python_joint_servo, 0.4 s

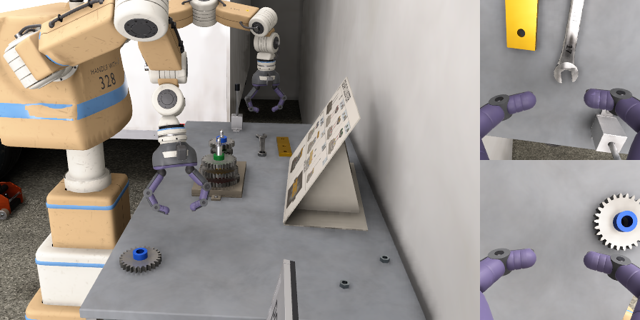R joints 121 25 -136 132 -70 -5 -13, 323 -343 76, 13 -36 -93, -94 -35 0, 43, tips 0 -30 130, 0 29 130. L joints 106 31 -121 58 -75 22 129, 494 386 92, 1 0 -100, -98 -21 0, 43, tips 0 30 130, 0 -30 130. Torso joints 485. Base. Camera 497 -1280 562, -5 93 -36, 100 6 1
right.servo_j([2.104, 0.431, -2.382, 2.302, -1.224, -0.095, -0.232])
right.gripper.move(0.043)
right.move_thumb(0.000, -0.030, 0.130)
right.move_index(0.000, 0.029, 0.130)
left.servo_j([1.843, 0.539, -2.114, 1.016, -1.316, 0.393, 2.252])
left.gripper.move(0.043)
left.move_thumb(0.000, 0.030, 0.130)
left.move_index(0.000, -0.030, 0.130)
torso.move(0.485)
base.move(0.000, 0.000, 0.000)

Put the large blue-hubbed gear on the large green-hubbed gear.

right.servo_j([2.096, 0.488, -2.410, 2.276, -1.224, -0.096, -0.215])
right.move_thumb(0.000, -0.031, 0.130)
right.move_index(0.000, 0.029, 0.131)
